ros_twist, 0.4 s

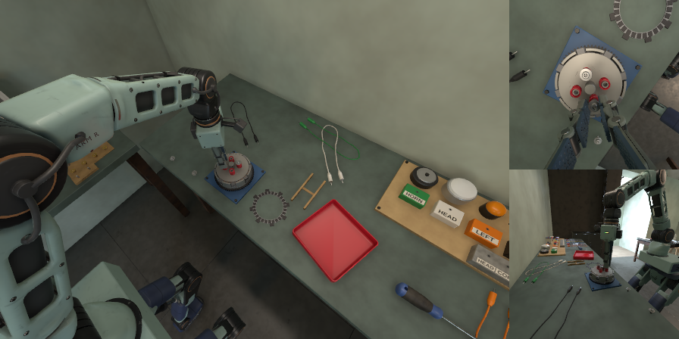R 520 131 106, -1 0 -100, -69 -72 0, 17. Base. Camera 316 -253 689, 35 41 -84, 66 -75 -9

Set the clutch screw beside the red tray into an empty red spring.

twist: {linear: {x: 0.000, y: 0.000, z: -0.017}, angular: {x: 0.00, y: 0.00, z: 0.00}}
gripper: {position: 0.001}
cmd_vel: {linear: {x: 0.000, y: 0.000}, angular: {z: 0.000}}
